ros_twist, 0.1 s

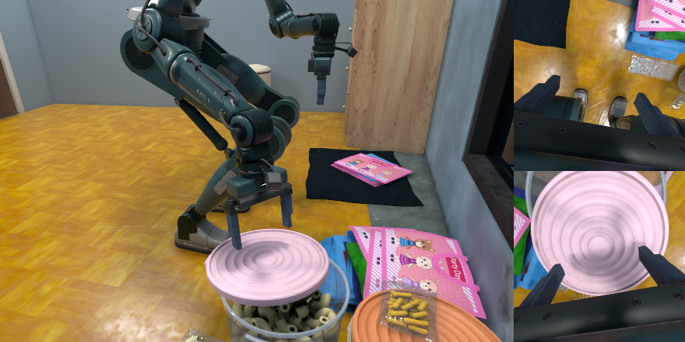R 220 -458 311, 10 -7 -99, -69 -73 -1, 110. L 303 79 467, 0 0 -100, 0 -100 0, 110. Camera 336 -1003 690, -20 89 -41, 98 21 -2

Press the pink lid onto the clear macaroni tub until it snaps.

right_twist: {linear: {x: -0.002, y: 0.003, z: -0.104}, angular: {x: -0.23, y: -0.23, z: 0.01}}
right_gripper: {position: 0.110}
left_twist: {linear: {x: 0.000, y: 0.000, z: 0.000}, angular: {x: 0.00, y: 0.00, z: 0.00}}
left_gripper: {position: 0.110}
